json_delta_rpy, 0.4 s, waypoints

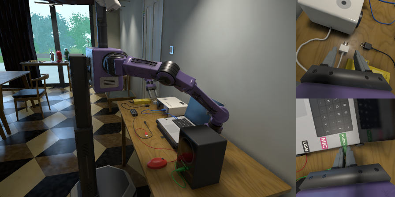R 510 -510 62, 6 37 -93, 99 -14 1, 11. L 576 293 76, 3 -61 -79, -100 -5 0, 54. Base. Camera -165 -1139 585, 41 86 -31, 91 -42 3

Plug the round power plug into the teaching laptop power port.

{"right": {"position": {"x": -0.5, "y": -2.0, "z": 2.2}, "rotation": {"roll": -0.1, "pitch": 0.0, "yaw": 0.1}, "grip": 0.25}, "left": {"position": {"x": 0.1, "y": -0.1, "z": 0.1}}}
